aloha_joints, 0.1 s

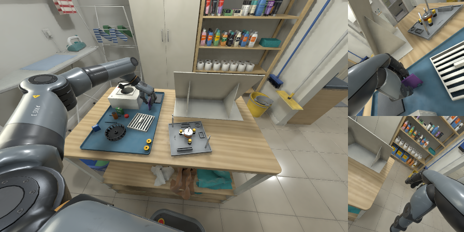R joints 6 81 52 103 -94 111 -172, 380 -419 372, 1 0 -100, 100 0 1, 96, tips 17 -13 122, 29 106 123, 6 107 125, -18 107 121. L joints 77 64 -80 61 136 -70 -77, 649 319 52, 0 -1 -100, -19 98 -1, 14, tips 17 -31 124, 25 -62 125, 6 -62 125, -13 -41 67. Torso joints 595. Base. Head 15 45. Camera 129 20 512, 68 18 -71, 25 -97 0
[1.338, 1.122, -1.402, 1.062, 2.373, -1.223, -1.348, 0.15, 0.017, -0.031, 0.124, 0.025, -0.062, 0.125, 0.006, -0.062, 0.125, -0.013, -0.041, 0.067, 0.112, 1.415, 0.906, 1.805, -1.641, 1.945, -3.005, 1.00, 0.017, -0.013, 0.122, 0.029, 0.106, 0.123, 0.006, 0.107, 0.125, -0.018, 0.107, 0.121, 0.595, 0.000, 0.000, 0.000, 0.254, 0.790]

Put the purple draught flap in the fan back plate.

[1.339, 1.122, -1.402, 1.061, 2.373, -1.223, -1.348, 0.06, 0.017, -0.037, 0.124, 0.025, -0.057, 0.125, 0.006, -0.057, 0.125, -0.013, -0.040, 0.067, 0.112, 1.415, 0.905, 1.805, -1.641, 1.944, -3.005, 1.00, 0.017, -0.013, 0.122, 0.029, 0.106, 0.124, 0.006, 0.107, 0.125, -0.018, 0.107, 0.121, 0.595, 0.000, 0.000, 0.000, 0.255, 0.790]
